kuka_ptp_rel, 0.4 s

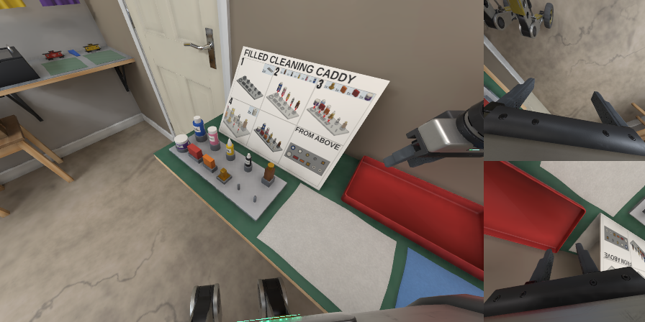R joints 84 102 -72 136 87 -81 40, 325 -374 150, 34 -2 -94, 8 100 1, 44. L joints -64 83 91 122 103 -115 27, 273 419 205, 0 0 -100, 0 100 0, 110. Torso joints 342. Base. Head -5 48. Camera 118 -7 414, 67 -6 -74, -9 -100 0

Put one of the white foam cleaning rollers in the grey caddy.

R: PTP_REL {A1 -1.79, A2 13.00, A3 -0.36, A4 -5.63, A5 2.34, A6 0.67, A7 -4.87}
